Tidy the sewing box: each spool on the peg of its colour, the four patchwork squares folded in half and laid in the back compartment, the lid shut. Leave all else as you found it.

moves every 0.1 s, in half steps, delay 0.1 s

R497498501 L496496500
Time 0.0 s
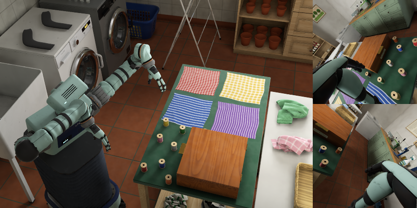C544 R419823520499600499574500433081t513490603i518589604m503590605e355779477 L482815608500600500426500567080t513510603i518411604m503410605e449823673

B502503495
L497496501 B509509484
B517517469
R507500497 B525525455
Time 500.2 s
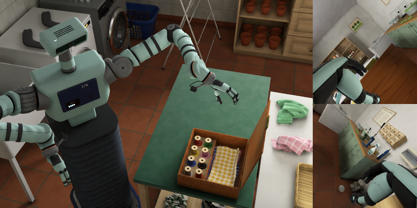C544 R394802457511598482550480416036t513515605i518564605m503563605e310732473 L564778536535592482419540542057t512495605i517426605m504426605e506745626

L540492475495500492500
L542494476495500492500
L542496476495500492500
L542496476496498491500
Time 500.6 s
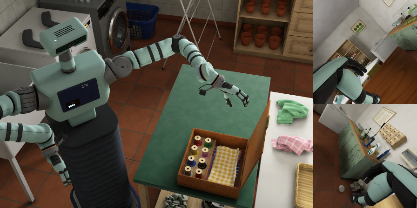C544 R394802457511598482550480416036t513515605i518564605m503563605e310732473 L574777530539590479420544541057t512495605i517426605m504426605e512756620

L542496476498500492500
L543496474497500493500
L543496474495500492500
L542498476495500492500
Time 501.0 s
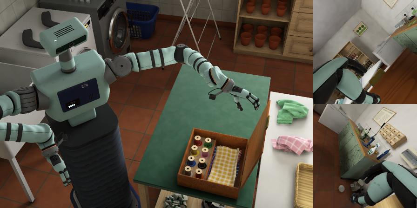C544 R394802457511598482550480416036t513515605i518564605m503563605e310732473 L585777524543587477422549540057t512495605i517426605m504426605e516764611

L543498479497500493500
L545498483497500493500
L548500482
L550504483
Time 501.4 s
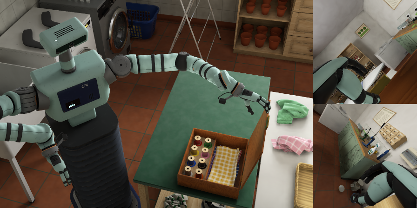C544 R394802457511598482550480416036t513515605i518564605m503563605e310732473 L596778519546585476424552539057t512495605i517426605m504426605e517769601

L544510484
L528518491
L511522497
L499528502
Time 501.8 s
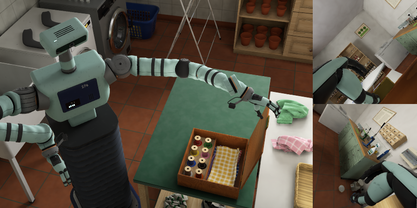C544 R394802457511598483550480416036t513515605i518564605m503563605e310732473 L604782516546585475424552539057t512495605i517426605m504426605e517771590

L492534505
L491534504
L491530504
L492522502
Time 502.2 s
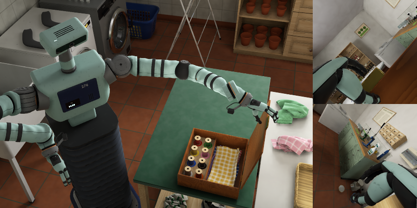C544 R394802457511598482550479416036t513515605i518564605m503563605e310732473 L603790516547585475425553539057t512495605i517426605m504426605e517775592

L495514501
L496506502
L496502502
hold
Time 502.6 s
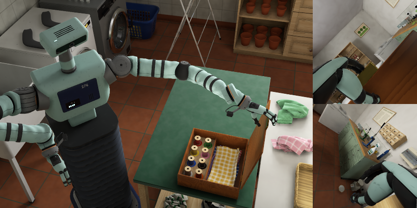C544 R394802457511598483550480416036t513515605i518564605m503563605e310732473 L603794516547585475425553539057t512495605i517426605m504426605e517777593

hold
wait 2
L496496500
L494496499
hold
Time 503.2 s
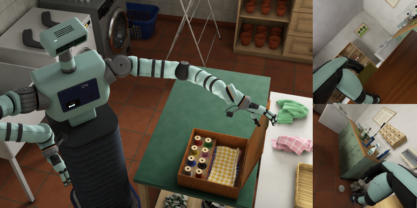C544 R394802457511598482550480416036t513515605i518564605m503563605e310732473 L603794516547585475425553539057t512495605i517426605m504426605e517777593

hold
L495496501t500497500i500504500m500503500
L492496502501498498500t500492500i500506500m500508500
L491494504t500494500i500506500m500510500
L488494505i500506500m500505500
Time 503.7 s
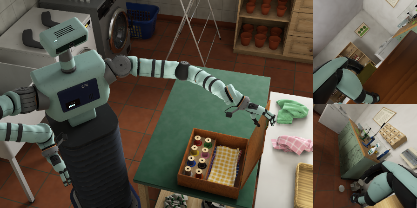C544 R394802457511598482550480416036t513515605i518564605m503563605e310732473 L602794516547585476425553539048t512491605i517430605m504430605e517777593

L485494505498500499500t500496500i500505500m500504500
L481494505497498498500i500501500
L477494507499498497500t501500500m500501500
L474494508499498497500t500497499i500503500m500501499e499496521
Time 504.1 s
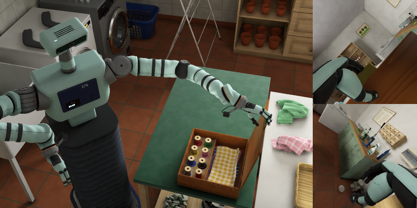C544 R394802457511598483550480416036t513515605i518564605m503563605e310732473 L599794517549584476425554537040t513487605i517433605m504436605e517778596

L472492509499498497500t501491499i500508500m500503499
L469494509499498497500t501483497i500512499m500505499
L469496509499496497500i500510498
L469496509498496496500t499505501i501497501m500498501
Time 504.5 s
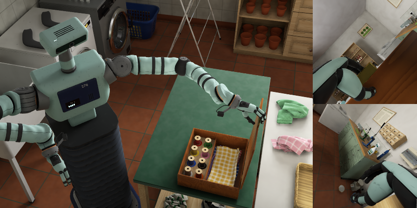C544 R394802457511598483550480416036t513515605i518564605m503563605e310732473 L593793519551583476425556535024t514477603i517441605m504439604e516777602

L466496510t499511502i501492501
L465496512499496497500i501491502
L465498512499496497500i500495500
L463498511498496496500
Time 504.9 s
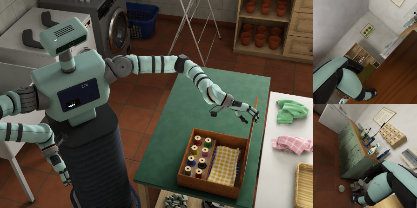C544 R394802457511598483550480416036t513515605i518564605m503563605e310732473 L586793521554581477426559532035t513484604i518434606m504437605e516778607

L461500511498496496500
L455502513498496496500i500501500
L455504513499496495500
L455506513500496496500i500502500e496498519
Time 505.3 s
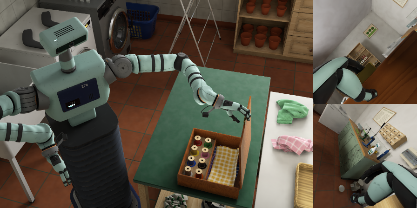C544 R394802457511598483550480416036t513515605i518564605m503563605e310732473 L578794524557579477427562529037t513485605i518433605m504436605e515778612

L455508513500494496500i500503500
L455508513498494496500
L457510514498496496500
L457512514499496495500
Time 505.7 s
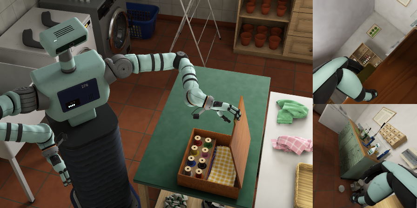C544 R394802457511598483550480416036t513515605i518564605m503563605e310732473 L568796527561576478428565525036t513485605i518436606m504436605e513779616

L458512512499494495500
L458514512499494497500
L460516513500494496500
L460518513499494495500
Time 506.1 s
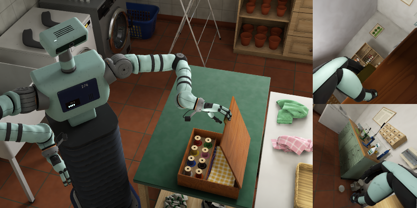C544 R394802457511598483550480416036t513515605i518564605m503563605e310732473 L559800530564574480430568522036t513485605i518436606m504436605e512783619

L461520511499496495500
L461520511499496495500e492526502
L462520513499494495500
L462524513500494496500
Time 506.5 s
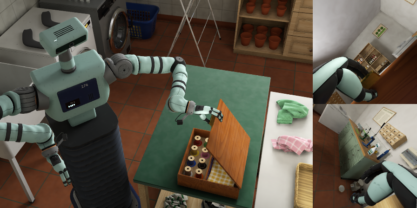C544 R394802457511598483550480416036t513515605i518564605m503563605e310732473 L551804532568571481432571518037t513486605i518436606m504436605e510789620

L463526511500496496500
L464524509499496495500
L464526509499494495500
L466528510499496495500t500499500
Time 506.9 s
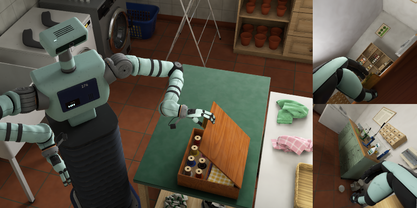C544 R394802457511598483550480416036t513515605i518564605m503563605e310732472 L543810534572568483434574515037t513486605i518436606m504436605e507798620

L468528511e486524503
L470530512499498495500e488520505
L470532512
L471532510499500495500
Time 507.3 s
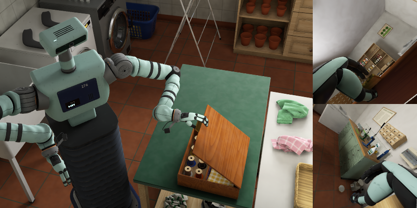C544 R394802457511598483550480416036t513515605i518564605m503563605e310732472 L536818537574565484437576514037t513486605i518436606m504436605e504804621

L472532509499500495500t500498500
L472534509500500496500
L473534507500500496500
L474536508499500495500
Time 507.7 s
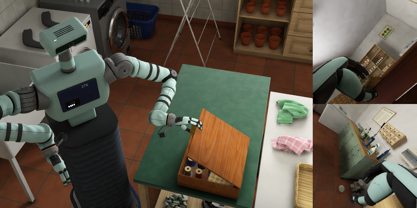C544 R394802457511598483550480416036t513515605i518564605m503563605e310732472 L530826539577562484440579513036t513485605i518436606m504436605e500810622

L476538509499500495500e487518502
L476538509499500495500
L479536508
L482534508499500497500t500499499
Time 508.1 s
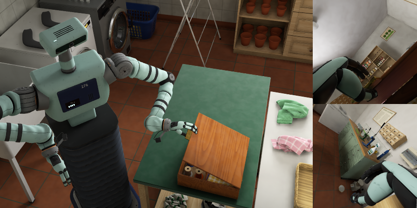C544 R394802457511598483550480416036t513515605i518564605m503563605e310732472 L525835540579558483443581512036t513485605i518436606m504436605e496815622

L483532506499500497500
L485530505
L487528506
L488526505e495506497
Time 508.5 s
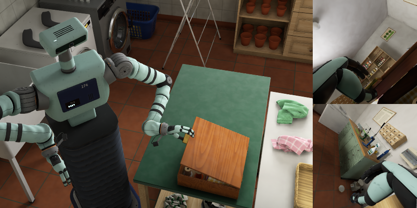C544 R394802457511598483550480416036t513515605i518564605m503563605e310732473 L522842541580557483444582512036t513485604i518436606m504436605e492819622

L491522504
L492518505
L493514503t501499501
L495508501
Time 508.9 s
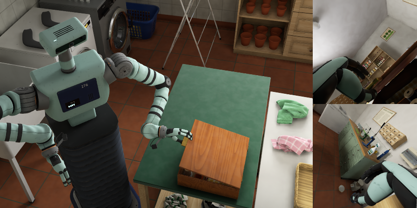C544 R394802457511598483550480416036t513515605i518564605m503563605e310732472 L520848542580557483444582512036t513485604i518436606m504436605e490821622

L496504502
hold
hold
Lt500499500
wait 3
L501496503t499498500
hold
hold
